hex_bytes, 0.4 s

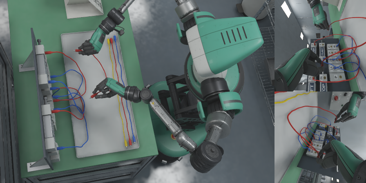R -68 1444 750, -84 53 -10, 7 -7 -100, 0, tips 14 37 124, 16 58 126, 6 45 63, -10 43 56, -22 42 51. L 12 1388 518, -78 54 -30, 51 28 -81, 0, tips 14 -37 125, 17 -58 126, 7 -45 63, -10 -43 56, -22 -41 51. Base. Camera 1592, 12 93 36, 99 -13 0

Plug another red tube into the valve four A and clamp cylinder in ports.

6FFA47B606B181C744FFF8047F08027FE7F07FC80080080080080080080080080076C5417ECA678828EBFF2800800800800800800800800800800800800800800800800800800
